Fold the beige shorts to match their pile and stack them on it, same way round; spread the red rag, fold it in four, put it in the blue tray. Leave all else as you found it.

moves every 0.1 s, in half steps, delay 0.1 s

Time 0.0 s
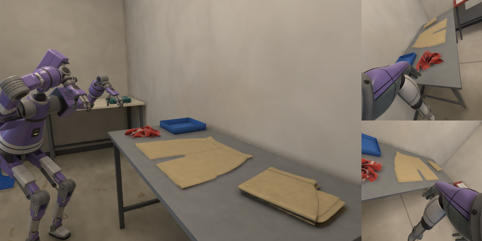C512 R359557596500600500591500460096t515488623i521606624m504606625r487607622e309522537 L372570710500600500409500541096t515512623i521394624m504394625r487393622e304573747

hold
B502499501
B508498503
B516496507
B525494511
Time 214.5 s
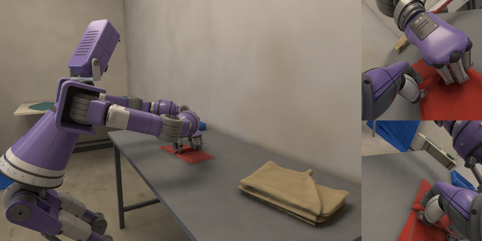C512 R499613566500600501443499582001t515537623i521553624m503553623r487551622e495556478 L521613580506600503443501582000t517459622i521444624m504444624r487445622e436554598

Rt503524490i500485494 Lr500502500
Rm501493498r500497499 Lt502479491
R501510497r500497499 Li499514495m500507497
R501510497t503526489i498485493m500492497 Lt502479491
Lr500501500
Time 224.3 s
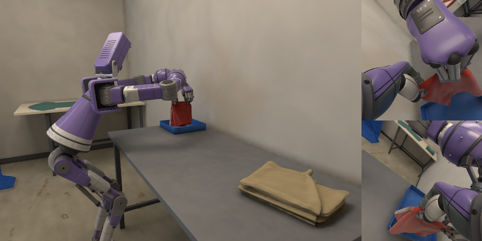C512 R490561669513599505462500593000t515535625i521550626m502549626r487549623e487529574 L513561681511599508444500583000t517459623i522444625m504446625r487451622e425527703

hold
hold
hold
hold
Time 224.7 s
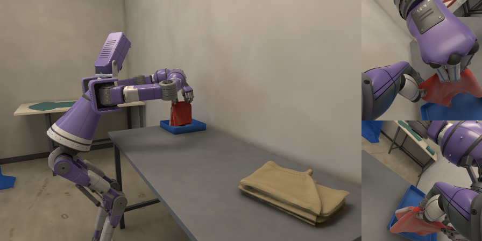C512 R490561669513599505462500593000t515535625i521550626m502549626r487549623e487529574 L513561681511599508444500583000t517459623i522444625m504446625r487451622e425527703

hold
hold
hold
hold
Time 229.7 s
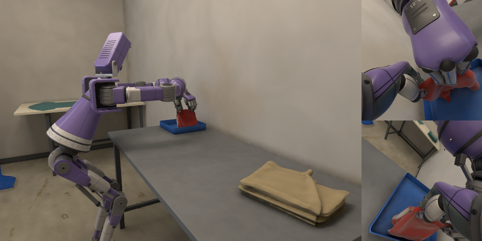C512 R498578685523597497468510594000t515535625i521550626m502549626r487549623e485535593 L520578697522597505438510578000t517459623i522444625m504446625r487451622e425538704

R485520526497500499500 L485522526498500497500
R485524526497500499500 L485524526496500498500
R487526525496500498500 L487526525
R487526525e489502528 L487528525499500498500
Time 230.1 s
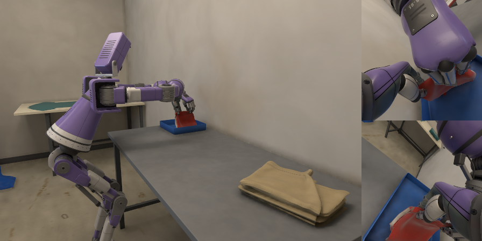C512 R495583691523597494469513594000t515535625i521550626m502549626r487549623e483536599 L517583703524597502439514578000t517459623i522444625m504446625r487451622e422541707

R487526525 L487526525
R487526525 L487528525
R486528523 L489530523
R486528523 L489530523
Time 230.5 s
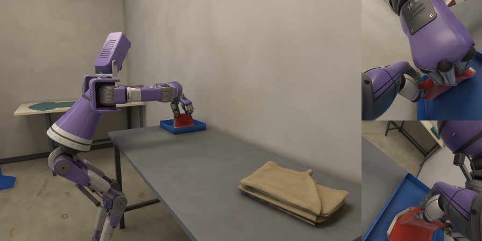C512 R492588696524597493469514594000t515535625i521550626m502549626r487549623e480537604 L515588708525597502439514578000t517459623i522444625m504446625r487451622e420544709

R488528522 L488528522
R488528522 L488528522
R488528522 L488528522
R488528522 L488528522
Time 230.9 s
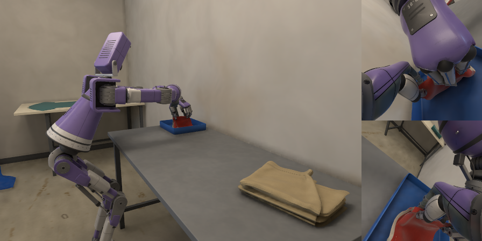C512 R489595701524597493469514594000t515535625i521550626m502549626r487549623e478541609 L512595713525597502439514578000t517459623i522444625m504446625r487451622e418547710

R489526521 L489526521501500502500
R488526519503500501500 L489526521
R490524518 L492526517504500502500
R490524518504500502500 L492524517
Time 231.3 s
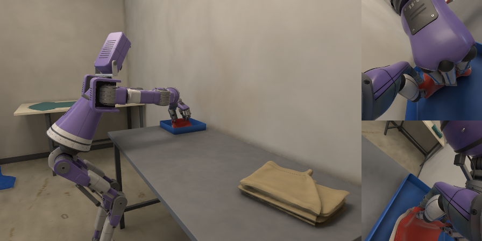C512 R487600705523597494469513594000t515535625i521550626m502549626r487549623e475544613 L509600717524597503438513578000t517459623i522444625m504446625r487451622e418550709

R489522516 L492522517504500502500
R492522514504500500500 L492522517
R492518514504500500500 L492520514
R493518511 L492518514501500502500
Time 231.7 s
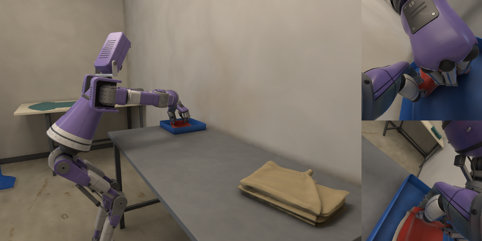C512 R485604708523597496468511594000t515535625i521550626m502549626r487549623e473547616 L508604720523597504438511578000t517459623i522444625m504446625r487451622e419551708

R493516511503500501500 L493516511504500502500
R495514510 L496514509
R497508507
hold
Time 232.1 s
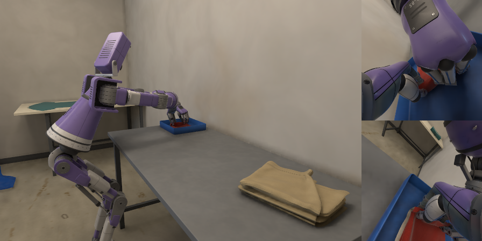C512 R484608711522597498468509594000t515535625i521550626m502549626r487549623e471550618 L506608723522597506438509578000t517459623i522444625m504446625r487451622e420552707

hold
hold
R498502501 L499502503
R498502504 L497502507
R495502508 L495502508
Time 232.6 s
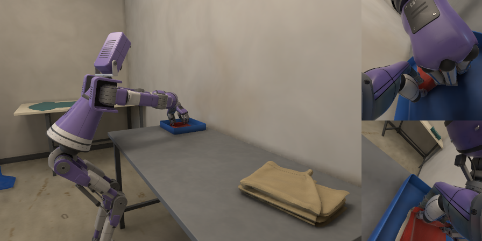C512 R484608711522597498468509594000t515535625i521550626m502549626r487549623e470550618 L506608723522597506438509578000t517459623i522444625m504446625r487451622e421551706

R495502510 L495502510
R495502510 L495504510
R495502510 L495502510
R495502510 L495502510501500502500e517490482
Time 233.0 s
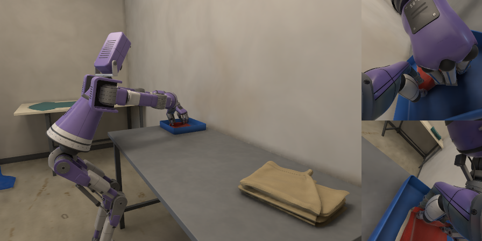C512 R483609713522597498468509594000t515535625i521550626m502549626r487549623e469550620 L505609725522597506438509578000t517459623i522444625m504446625r487451622e422551705

R495502510 L495502510e508492490
R496502509 L494502506e490504511
L494504506
hold
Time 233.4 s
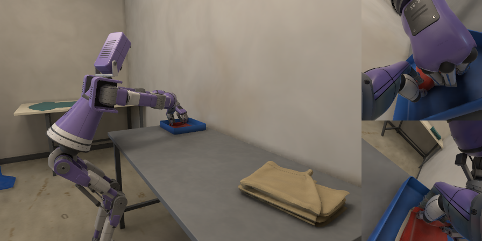C512 R482609715522597498468509594000t515535625i521550626m502549626r487549623e467551622 L504609727521597506438509578000t517459623i522444625m504446625r487451622e423550704

R500500500
L500500500
hold
hold
hold
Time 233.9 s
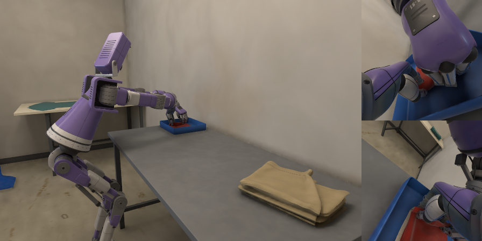C512 R482609715522597498468509594000t515535625i521550626m502549626r487549623e467551622 L504609727521597506438508578000t517459623i522444625m504446625r487451622e423550704

Rt504531487i498482492m503490495 L499500503t501478490i498515494r500499500
R498500501t502519492i499492496m502498497r500505500 Lt500489495i498507497m500501498r500493500
R497498502t501500498i500511501m502511499r500513500 L499500503t499506500i499494500m500491500r500486500
Rt500489499i500513499m501516499r500519499 L499500503t498516501i500487500m500486500r500483501
R497498502t500486500i500519499m501515499r501515499 L498498504t498518502i500486501m500486501r501489500e491500508
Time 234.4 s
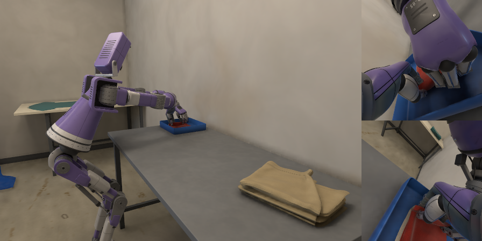C512 R481609715522597498468509594003t515537624i521555626m503555625r487557623e466551623 L503609728521597506438508578005t516461623i521442625m504441625r487442622e423550704

R496498500m501512500r501510499e502492499 Lt499513501i500490500r500492500e484504517
R496498500t500495500i500507500m501506500r500504500 L497498502t500505500i500497500m500497500
R498498501 L498496501
R498490501t500501500 L500490500500498500500t500499500
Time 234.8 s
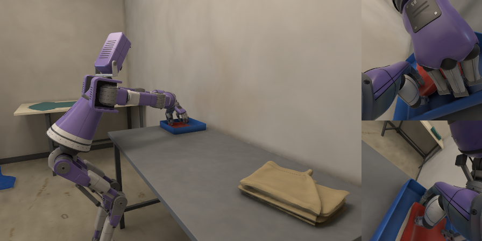C512 R480609716523597498468509594031t515523624i521570625m504570625r488570622e467549623 L503609728521597506438508578031t515476624i521430625m504430625r487431622e422550705

R497480499 L500480500
R499470498 L499472498
R498468497 L498468497
R497466495 L498464497
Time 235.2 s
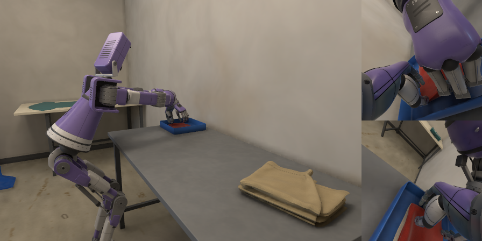C512 R480604716523597498468509594030t515524624i521570625m504570625r487570622e468548622 L503604728521598507438508578030t515476624i521430625m504430625r487431622e418550710

R497464495 L499462498
R494464494501504502500 L496464498499498498500
R493466493501508502500 L496466498499496498500
R494466487500512500500 L492466498500492500500
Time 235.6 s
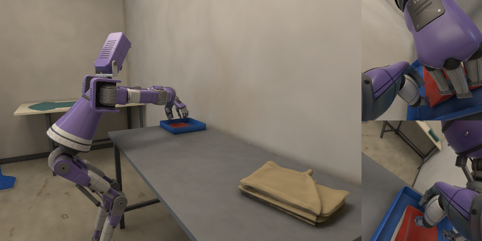C512 R479597714522598498470508595030t515524624i521570625m504570625r487570622e470544620 L502597727522597507437509577030t515475624i521430625m504430625r487431622e414547714

R496468482498514501500e516470481 L490466495498492501500
R497466476499514503500 L487466494498490501500
R495468473499514503500 L486470492500490500500
R496472467499516503500 L481472493500490500500
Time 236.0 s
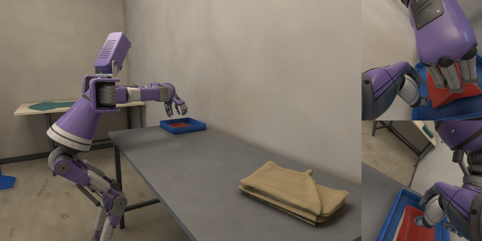C512 R478590710521598496480508598030t515524624i521570625m504570625r487570622e474538616 L500590726521598508432509573030t515475624i521430625m504430625r487431622e407544720

R497474464499516503500 L479472492500490500500
R497476464499514503500 L479476492500490500500
R497478464498512501500 L479480492500492500500
R498480463498512501500 L480482494499492498500
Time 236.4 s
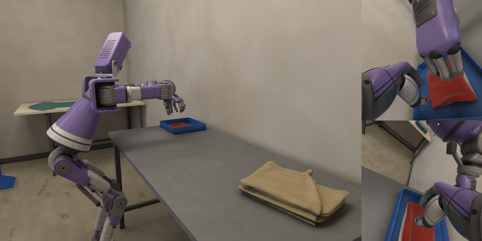C512 R477585703519598494490508599030t515524624i521570625m504570625r487570622e478534609 L496584725520597510427508567030t515475624i521430625m504430625r487431622e399542725

R498484463498512501500 L480482494497494499500
R498488466499510503500e513482471 L481488493498494501500
R498490473501508502500 L484490493500494500500
R499494484
